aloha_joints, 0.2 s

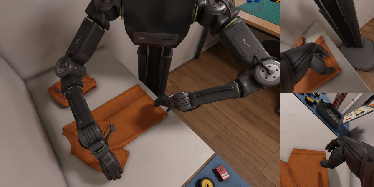R joints 50 30 -65 73 64 -46 -11, 598 -111 47, 0 0 -100, 71 70 0, 38, tips 13 14 104, 18 65 105, 3 65 105, -11 65 102, -23 67 92. L joints 64 43 -104 115 95 -55 -73, 283 76 47, 0 0 -100, 71 70 0, 38, tips 12 -14 104, 18 -64 105, 3 -64 105, -10 -65 103, -23 -67 92. Torso joints 766. Base. Camera 736 12 738, -60 -8 -79, -12 99 -1
[1.118, 0.743, -1.810, 2.003, 1.664, -0.955, -1.274, 0.47, 0.012, -0.014, 0.104, 0.018, -0.064, 0.105, 0.003, -0.064, 0.105, -0.010, -0.065, 0.103, -0.023, -0.067, 0.092, 0.876, 0.528, -1.126, 1.272, 1.113, -0.804, -0.189, 0.47, 0.013, 0.014, 0.104, 0.018, 0.065, 0.105, 0.003, 0.065, 0.105, -0.011, 0.065, 0.102, -0.023, 0.067, 0.092, 0.766, 0.000, 0.000, 0.000]

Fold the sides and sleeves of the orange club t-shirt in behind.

[1.100, 0.736, -1.813, 1.977, 1.662, -0.945, -1.297, 0.47, 0.013, -0.014, 0.104, 0.018, -0.065, 0.105, 0.003, -0.064, 0.105, -0.010, -0.065, 0.102, -0.023, -0.067, 0.092, 0.864, 0.517, -1.127, 1.246, 1.111, -0.778, -0.208, 0.47, 0.013, 0.015, 0.104, 0.018, 0.064, 0.105, 0.003, 0.064, 0.105, -0.011, 0.065, 0.102, -0.023, 0.067, 0.092, 0.766, 0.000, 0.000, 0.000]
